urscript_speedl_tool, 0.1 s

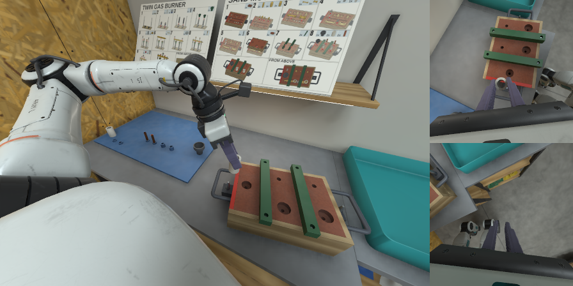R 396 280 -112, 0 100 0, 51 0 -86, 20. L 61 303 307, 40 92 3, 7 0 -100, 30. Base. Head 45 38. Camera 478, 0 61 79, 100 0 0

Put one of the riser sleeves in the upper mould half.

speedl(in_tool([0.000, 0.000, 0.000, 0.00, 0.00, 0.00]), a=5) # right
rq_move(215) # right
speedl(in_tool([0.178, 0.151, 0.018, -0.16, -0.01, 0.40]), a=5) # left
rq_move(255) # left
set_base([0.000, 0.000, 0.00])
set_head([0.00, 0.00])
